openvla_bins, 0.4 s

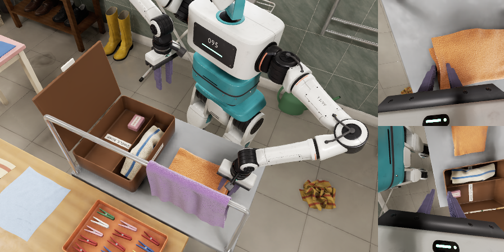R -100 -171 1158, -4 61 79, -70 55 -46, 41. L 143 248 1138, -17 54 82, -88 -46 12, 35. Base. Camera 1066, 4 -61 -79

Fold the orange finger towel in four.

128 128 128 128 128 128 81 125 127 129 128 128 128 46 128 128 128
